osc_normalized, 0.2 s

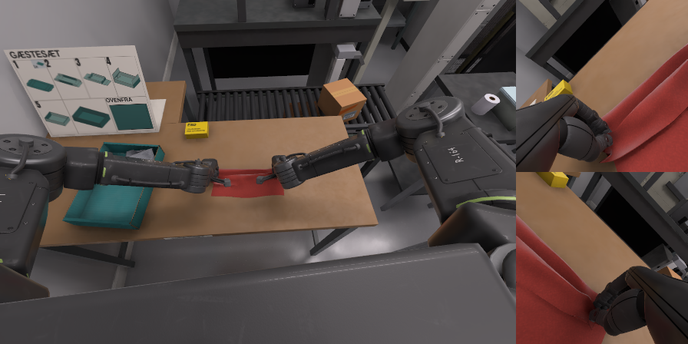R 475 -115 815, -1 0 -100, 100 -6 -1, 0, tips 15 35 103, 18 46 105, 7 45 106, -11 39 103, -23 41 92. L 488 98 815, -1 0 -100, -99 11 1, 0, tips 15 -39 102, 19 -47 106, 7 -43 104, -10 -39 102, -23 -41 92. Base. Head -7 60. Camera 120 -8 1471, 49 -6 -87, -12 -99 0

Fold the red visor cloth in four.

[0.000, 0.000, -0.005, 0.005, -0.012, -0.002, 1.00, 0.000, 0.000, 0.000, 0.000, 0.000, 0.000, 0.000, 0.000, 0.000, 0.000, 0.000, 0.000, 0.000, 0.000, 0.000, -0.004, 0.001, -0.007, -0.002, -0.018, 0.001, 1.00, 0.000, 0.000, 0.000, 0.000, 0.000, 0.000, 0.000, 0.000, 0.000, 0.000, 0.000, 0.000, 0.000, 0.000, 0.000, 0.000, 0.000, 0.000, 0.000, 0.000]
